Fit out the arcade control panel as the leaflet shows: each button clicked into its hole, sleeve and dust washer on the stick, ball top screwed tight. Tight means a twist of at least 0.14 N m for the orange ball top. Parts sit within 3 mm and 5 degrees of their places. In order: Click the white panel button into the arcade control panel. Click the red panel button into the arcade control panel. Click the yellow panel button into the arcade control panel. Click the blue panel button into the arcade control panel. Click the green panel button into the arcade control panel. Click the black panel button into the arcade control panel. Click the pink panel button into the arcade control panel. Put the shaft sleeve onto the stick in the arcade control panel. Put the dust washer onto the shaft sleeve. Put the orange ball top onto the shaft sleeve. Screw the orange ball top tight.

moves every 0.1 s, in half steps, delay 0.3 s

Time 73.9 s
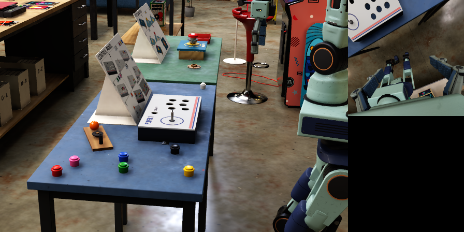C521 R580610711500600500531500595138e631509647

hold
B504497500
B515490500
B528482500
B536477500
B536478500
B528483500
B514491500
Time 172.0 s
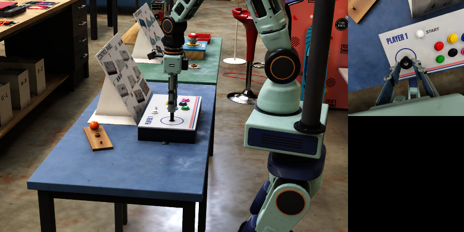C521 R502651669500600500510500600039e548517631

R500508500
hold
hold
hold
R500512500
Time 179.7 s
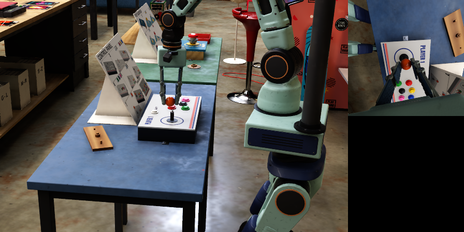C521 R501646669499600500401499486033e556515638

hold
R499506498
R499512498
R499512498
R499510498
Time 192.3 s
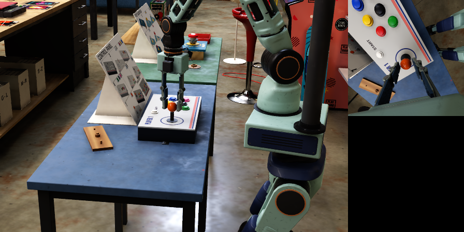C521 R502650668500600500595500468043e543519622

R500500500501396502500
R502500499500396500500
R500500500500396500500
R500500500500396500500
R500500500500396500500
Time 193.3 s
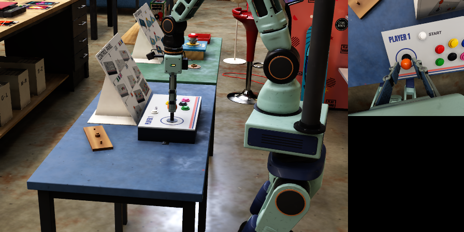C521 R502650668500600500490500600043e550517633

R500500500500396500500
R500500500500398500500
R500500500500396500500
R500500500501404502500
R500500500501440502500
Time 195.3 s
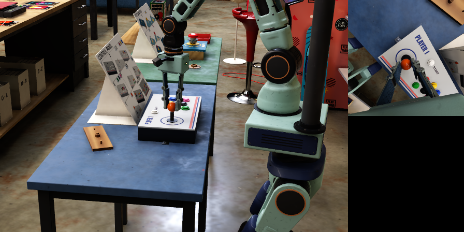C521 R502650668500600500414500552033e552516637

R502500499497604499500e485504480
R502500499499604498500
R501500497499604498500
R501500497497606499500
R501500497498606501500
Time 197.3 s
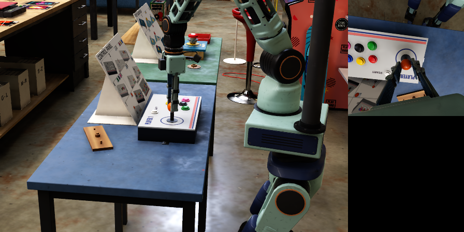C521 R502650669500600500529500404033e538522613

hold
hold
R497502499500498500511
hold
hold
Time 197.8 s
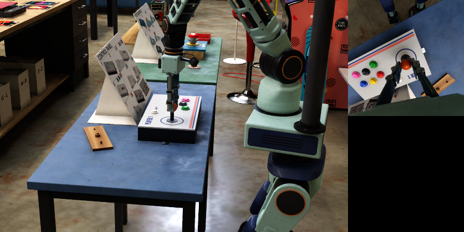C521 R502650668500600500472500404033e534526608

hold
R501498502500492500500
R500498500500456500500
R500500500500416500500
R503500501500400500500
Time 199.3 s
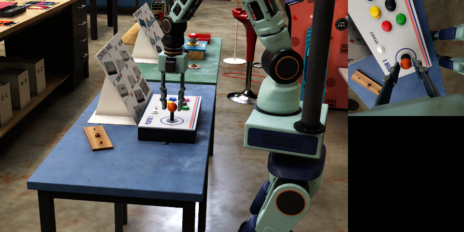C521 R502650668500600500599500488044e544518624

R500500500500396500500
R500500500500396500500e507498515
R500500500500396500500
R500500500500398500500
R500500500500396500500
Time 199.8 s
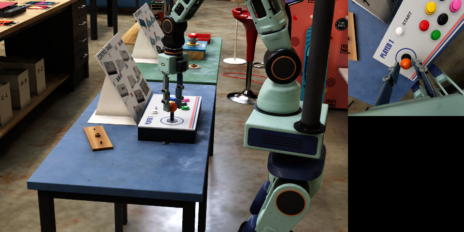C521 R502650668500600500565500576044e548517630

R500500500500396500500
R500500500500394500500
R500500500500396500500
R500500500500396500500
R500500500500396500500
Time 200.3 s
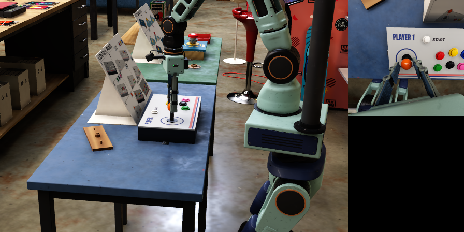C521 R502650668500600500472500596044e550516634

R500500500500398500500
R500500500501396502500
R500498500501404502500e507500508
R500498500500440500500
R500500500500480500500
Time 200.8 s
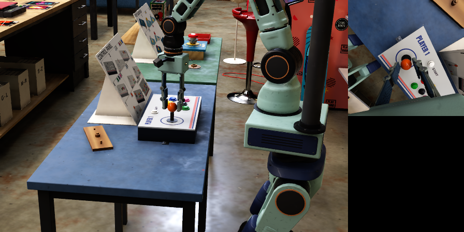C521 R502650668500600500404500528044e553516639

hold
R500500500500500500460
R500500500500500500460
R500500500500500500460
R500500500500500500466
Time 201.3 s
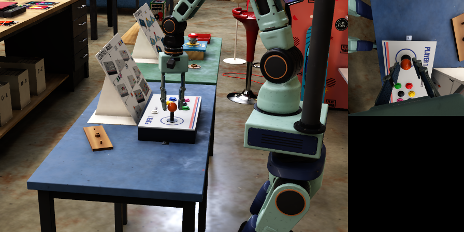C521 R502650668500600500402500482044e554516640

R500500500500508500500
R500500500500544500500
R500500500500584500500
R500500500497602499500
R500500500497602499500
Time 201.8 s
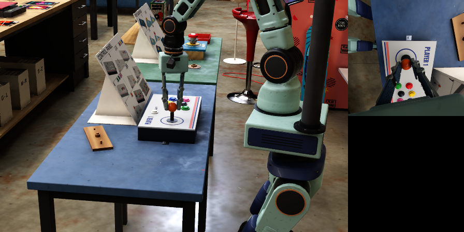C521 R502650668500600500401500484032e554516640

R500500500500604500500
R500502500499604498500
R502502499499604498500
R502502499499602498500
R502502499499604498500
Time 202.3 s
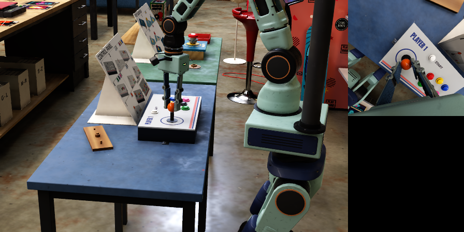C521 R502650668499600500426500567032e552516636

R501502497499604498500
R501502497497604499500e486504477
R501502497497604499500
R501502497499602498500
R501502497498602501500
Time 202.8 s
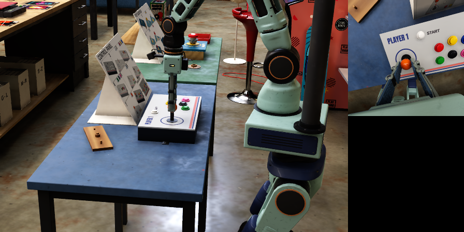C521 R502650669500600501517500599032e549517632

R501502497498604501500
R501502497497604499500
R501502497497604499500
R499502498500604500500
R499502498500604500500
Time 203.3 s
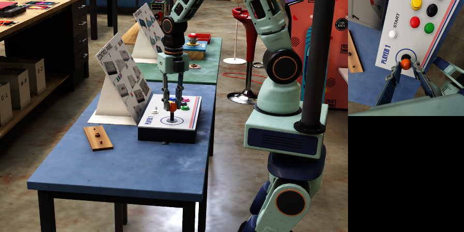C521 R502650669500600500592500540032e546518627

R499502498500604500500
R499502498500602500500e479512467
R499502498500602500500
R499502498499604498500
R499502498498604501500
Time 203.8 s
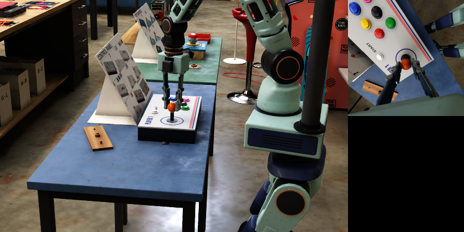C521 R502650669500600500583500445032e542519620

R499502498500604500500
R497502499499596498500
R497502499499560498500
R497502499500520500500
hold
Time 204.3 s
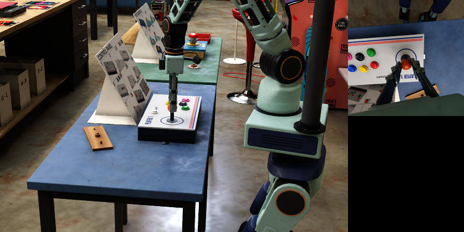C521 R502650669500600500499500400032e537524611

hold
R497502499500500500511
hold
hold
hold
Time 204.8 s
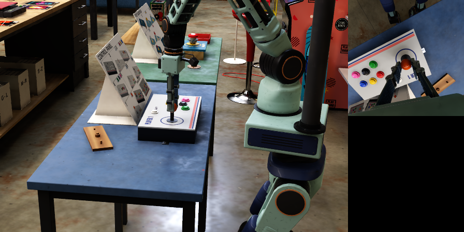C521 R502650668500600500473500404032e534525608

R503500501498474501500
R500500500500432500500
R501498502500406500500
R500498500500398500500
R500500500500396500500
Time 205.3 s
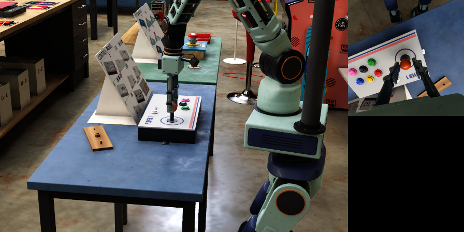C521 R502651668500600500487500401044e535525609

R500500500500396500500
R500500500500398500500
R500500500501398502500
R502500499500398500500
R500498500500396500500
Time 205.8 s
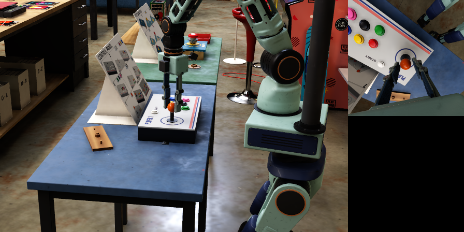C521 R502651668500600500575500434044e541520619

R498500501500394500500
R500500500500396500500e508496518
R500500500500398500500
R500500500500396500500
R501500502500396500500
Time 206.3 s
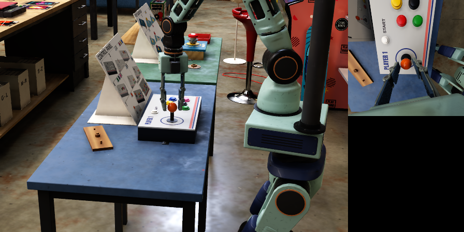C521 R502651668500600500596500527044e546518626

R500500500500396500500
R500500500500396500500
R500500500500396500500
R500500500500396500500
R500500500500394500500
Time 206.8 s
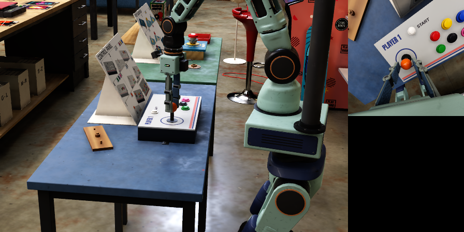C521 R502651668500600500530500595044e548517631

R500500500500398500500
R500498500500396500500
R500498500500398500500e507500508
R502500499500396500500
R501500497500396500500
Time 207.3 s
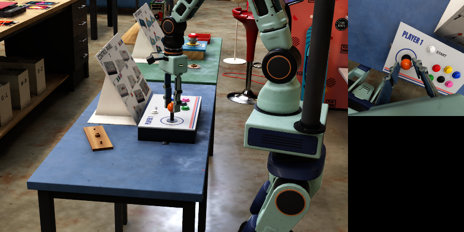C521 R502651668500600500437500577043e551516636

R500500500501396502500
R500500500499420503500
R500500500500462500500
hold
R500500500500500500500
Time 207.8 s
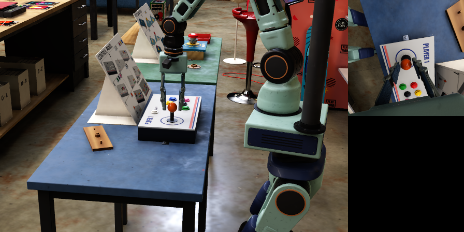C521 R502651668500600500400500491044e553516639

R500500500500500500460
R500500500500500500460
R500500500500500500460
hold
hold
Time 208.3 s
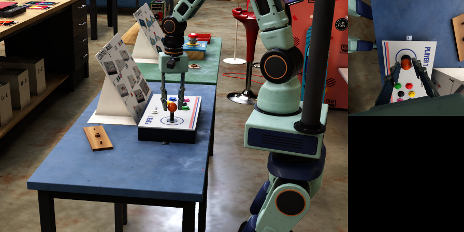C521 R502650668500600500402500482036e554516640

hold
R500502500500524500500
R500502500500566500500
R500502500499594498500
R500502500499604498500
R500502500500606500500
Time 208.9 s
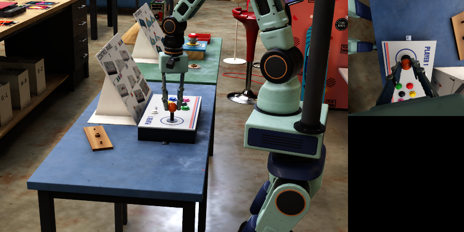C521 R502650668500600500401500484033e554516640

R500502500498604501500
R502502499497604499500
R502502499499604498500
R502502499499604498500
R502502499497604499500e485504480
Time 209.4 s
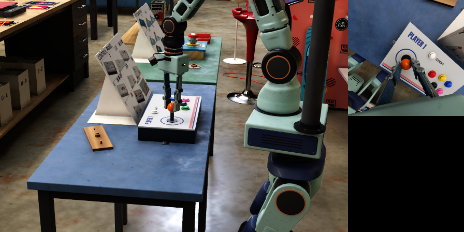C521 R501650668499600500433499575033e552516636

R502502499497604499500
R501502497497604499500
R501502497497604499500
R501502497498604501500
R501502497498604501500
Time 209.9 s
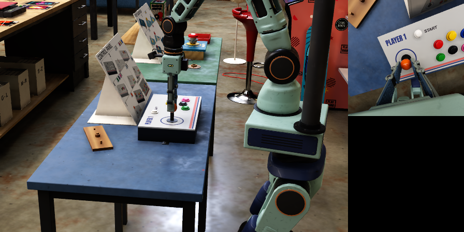C521 R501650669500600501526500597033e549517631

R501502497498602501500
R501502497498604501500
R501502496500604500500
R501502496500604500500
R499502496500604500500e480510471
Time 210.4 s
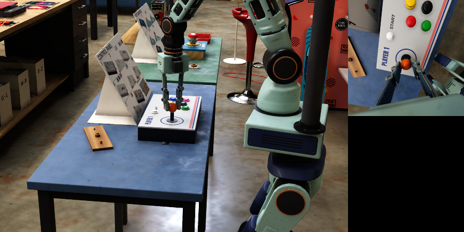C521 R502651669500600500595500531033e546518626

R499502496498604501500
R499502496498604501500
R499502496500604500500
R497502497500604500500
R497502497500604500500e471522461
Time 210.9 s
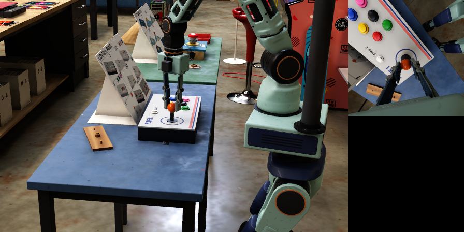C521 R502651669500600500578500437033e541520620

R499502498499606498500
R502502499499582498500
R502502499498540501500
hold
R499502498500504500500
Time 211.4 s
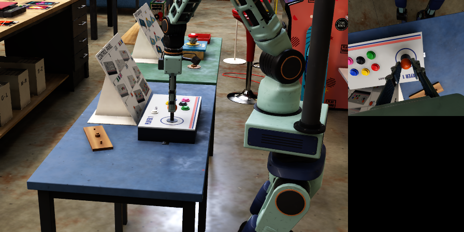C521 R501651669500600500490500400034e535524610

hold
hold
R499502498500502500517
hold
hold
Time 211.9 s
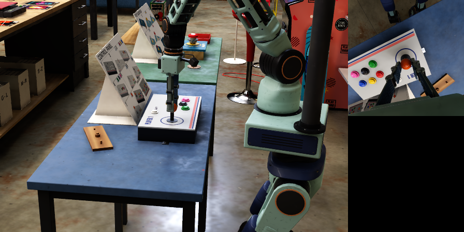C521 R502651669500600500474500404033e534525609

R500500500
hold
hold
R501492502500500500507
R501478502
R500456500500500500514
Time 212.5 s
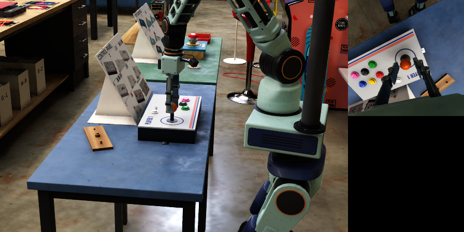C521 R502651668500600500473500404050e534526608

R500436500
R500424500500500500509
R500420500
R500432500499500498509
R500450500
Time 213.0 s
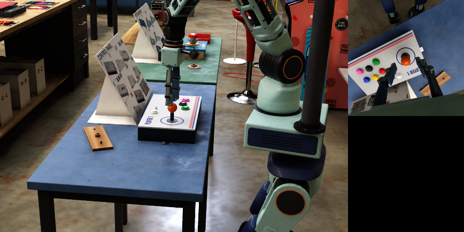C521 R502642668499600500473500404065e540522607

R500472500
R500488500
R500498500
hold
hold
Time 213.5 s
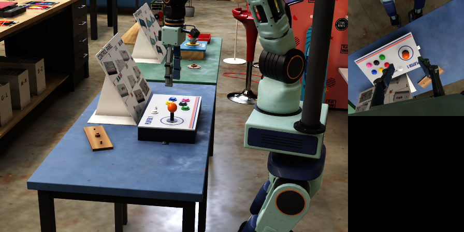C521 R502626668500600500473500404080e550517606

hold
hold
hold
hold
hold
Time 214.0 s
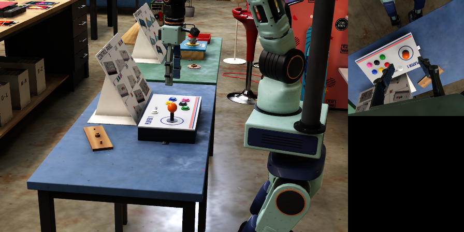C521 R502626668500600500473500404080e550517606

hold
hold
hold
hold
hold
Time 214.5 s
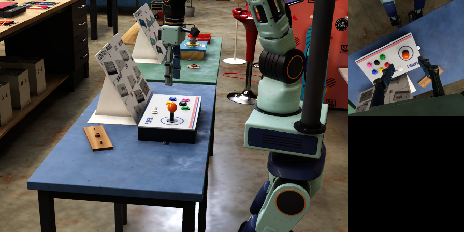C521 R502626668500600500473500404080e550517606

done
